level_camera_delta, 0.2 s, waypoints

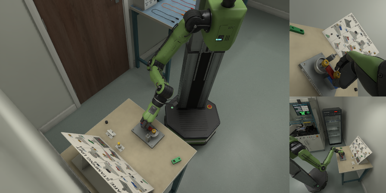R -9 1003 584, -30 95 3, -50 -12 -86, 26, tips 14 26 124, 23 67 125, 6 67 125, -10 40 66. Camera 1075, -2 79 61, 100 2 0

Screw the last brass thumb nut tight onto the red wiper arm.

R502501500506477513491t501505500i501496500m500495500r500500499
